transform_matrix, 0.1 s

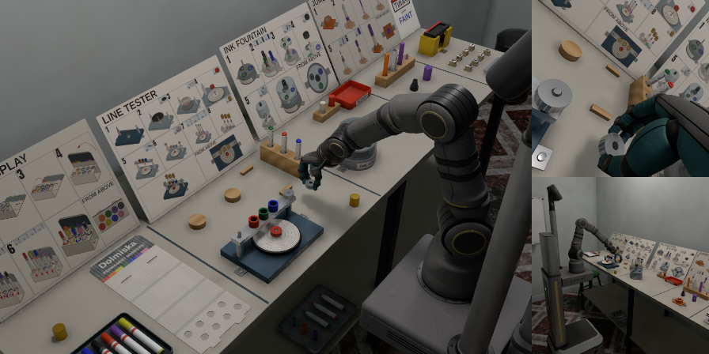R 478 -45 920, -1 0 -100, 95 -31 -1, 21, tips 13 22 104, 21 55 105, 6 56 105. Base. Camera -228 975 1920, 50 -60 -62, -77 -64 -1
matrix: 0.309 0.951 -0.010 0.478 0.951 -0.309 0.000 -0.045 -0.003 -0.010 -1.000 0.920; gripper: 0.021; thumb: 0.013 0.022 0.104; index: 0.021 0.055 0.105; middle: 0.006 0.056 0.105
base: 0.000 0.000 0.000

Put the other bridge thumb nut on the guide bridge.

matrix: -0.052 0.999 -0.006 0.492 0.999 0.052 -0.001 -0.010 -0.001 -0.006 -1.000 0.952; gripper: 0.006; thumb: 0.014 0.035 0.101; index: 0.019 0.050 0.104; middle: 0.005 0.050 0.103
